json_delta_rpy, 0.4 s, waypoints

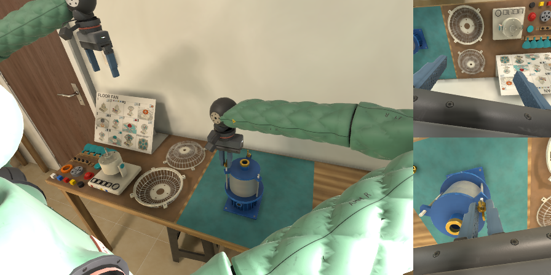R 611 -49 1018, 0 0 -100, -22 98 0, 14. L 516 350 1334, 0 0 -100, 8 100 0, 110. Base. Camera 107 -363 1571, 64 49 -59, 56 -82 -8

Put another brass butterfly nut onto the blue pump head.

{"right": {"position": {"x": 0.4, "y": -0.9, "z": -3.5}, "grip": 0.05}, "left": {"position": {"x": 0.0, "y": -0.1, "z": 0.0}}, "base": {"forward": 0.0, "left": -0.1, "turn_left": 0.0}}
